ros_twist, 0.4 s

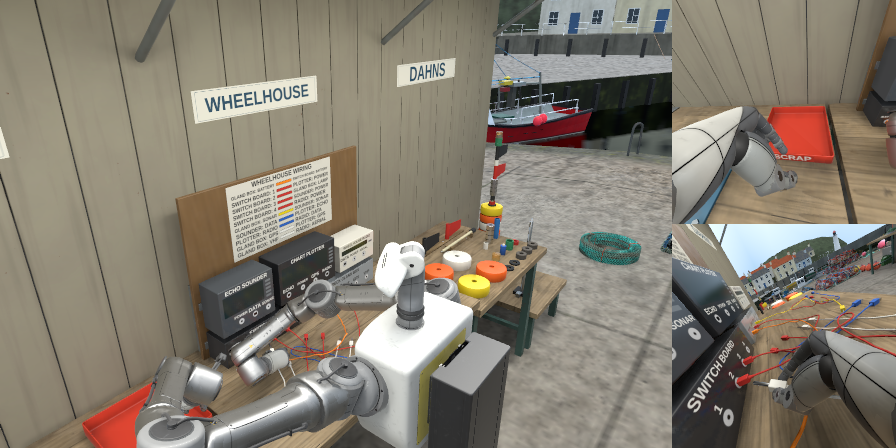R 691 -85 57, 76 -41 -50, -48 -88 0, 1, tips 17 38 133, 17 63 135, 7 48 70, -11 45 61. L 489 357 252, 18 -38 -91, -90 -43 1, 16, tips 15 -28 134, 16 -74 136, 6 -47 80, -11 -43 71. Base. Camera -448 836 1168, 61 -69 -38, -76 -65 -3

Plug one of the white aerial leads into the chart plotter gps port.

right_twist: {linear: {x: -0.008, y: 0.005, z: 0.029}, angular: {x: -0.03, y: -0.04, z: 0.00}}
right_gripper: {position: 0.000}
right_thumb: {thumb_x: 0.000, thumb_y: 0.000, thumb_z: 0.000}
right_index: {index_x: 0.000, index_y: 0.000, index_z: 0.000}
right_middle: {middle_x: 0.000, middle_y: 0.003, middle_z: -0.002}
right_ring: {ring_x: 0.000, ring_y: 0.005, ring_z: -0.003}
left_twist: {linear: {x: 0.000, y: 0.000, z: 0.000}, angular: {x: 0.00, y: 0.00, z: 0.00}}
left_gripper: {position: 0.016}
left_thumb: {thumb_x: 0.000, thumb_y: 0.000, thumb_z: 0.000}
left_index: {index_x: 0.000, index_y: 0.000, index_z: 0.000}
left_middle: {middle_x: 0.000, middle_y: 0.000, middle_z: 0.000}
left_ring: {ring_x: 0.000, ring_y: 0.000, ring_z: 0.000}
cmd_vel: {linear: {x: 0.000, y: 0.000}, angular: {z: 0.000}}
